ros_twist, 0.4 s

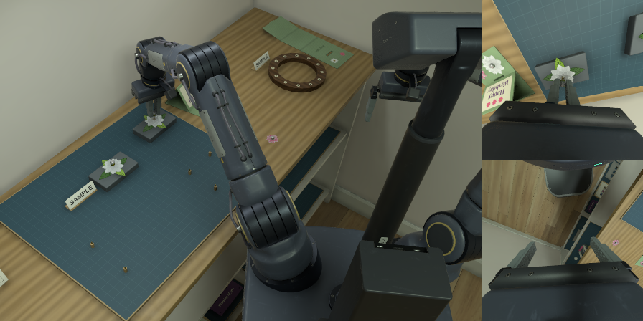R 367 -89 1110, 0 0 -100, 0 100 0, 110. L 510 540 926, 9 7 -99, -61 79 0, 12. Base. Camera -599 264 1930, 69 1 -73, 8 -99 6

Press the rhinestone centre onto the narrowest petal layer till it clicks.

right_twist: {linear: {x: 0.000, y: 0.000, z: 0.000}, angular: {x: 0.00, y: 0.00, z: 0.00}}
right_gripper: {position: 0.110}
left_twist: {linear: {x: 0.000, y: -0.002, z: -0.018}, angular: {x: 0.00, y: 0.00, z: 0.00}}
left_gripper: {position: 0.000}
cmd_vel: {linear: {x: 0.000, y: 0.000}, angular: {z: 0.000}}
